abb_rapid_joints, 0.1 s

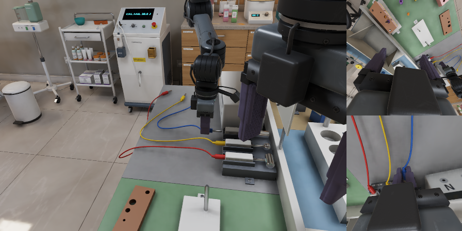R joints -11 15 -62 101 21 -83 82, 176 -8 52, 0 0 -100, -65 -76 0, 13. L joints 121 72 -131 118 -75 3 133, 388 402 359, 0 0 -100, 0 -100 0, 94. Torso joints 705. Base. Camera 584 513 540, -41 -73 -55, -86 51 -4
T_ROB_R: MoveAbsJ [-10.7,14.7,-61.6,101.0,21.5,-82.6,82.0], vmax, fine, tool0;
T_ROB_R: g_MoveTo 12.7;
T_ROB_L: MoveAbsJ [120.5,71.6,-131.0,117.6,-75.4,2.8,133.0], vmax, fine, tool0;
T_ROB_L: g_MoveTo 94.0;
Set_torso [705.3];
Set_base [0.0,0.0,0.0];

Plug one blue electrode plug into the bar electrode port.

T_ROB_R: MoveAbsJ [-10.4,14.7,-62.7,100.8,21.8,-82.7,82.4], vmax, fine, tool0;
T_ROB_R: g_MoveTo 6.4;
Set_base [-0.1,0.1,0.0];
